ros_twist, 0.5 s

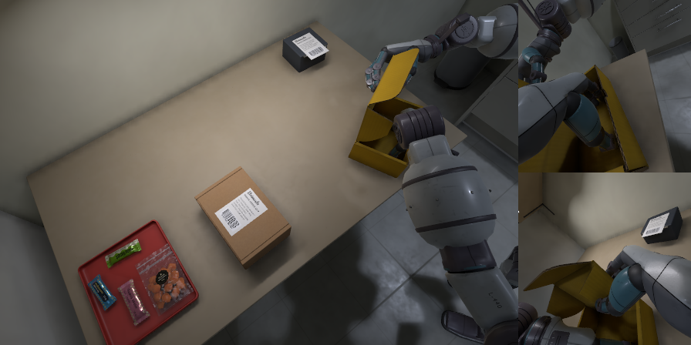R 793 -238 149, 7 95 -30, 99 -11 -10, 32, tips 20 25 153, 30 74 155, 6 80 155. L 695 -159 23, 9 -2 -100, 6 100 -1, 89, tips 21 -3 153, 29 -113 155, 5 -112 155. Base. Camera 846 435 776, 22 -40 -89, -91 -41 -4

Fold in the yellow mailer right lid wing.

right_twist: {linear: {x: 0.014, y: 0.014, z: -0.001}, angular: {x: 0.00, y: 0.05, z: 0.02}}
right_gripper: {position: 0.027}
right_thumb: {thumb_x: 0.000, thumb_y: 0.000, thumb_z: 0.000}
right_index: {index_x: 0.000, index_y: 0.009, index_z: 0.000}
right_middle: {middle_x: 0.000, middle_y: -0.016, middle_z: 0.000}
left_twist: {linear: {x: 0.000, y: 0.000, z: 0.000}, angular: {x: 0.00, y: 0.00, z: 0.00}}
left_gripper: {position: 0.087}
left_thumb: {thumb_x: -0.002, thumb_y: 0.004, thumb_z: -0.002}
left_index: {index_x: 0.000, index_y: 0.000, index_z: 0.000}
left_middle: {middle_x: 0.000, middle_y: -0.002, middle_z: 0.000}
cmd_vel: {linear: {x: 0.000, y: 0.000}, angular: {z: 0.000}}
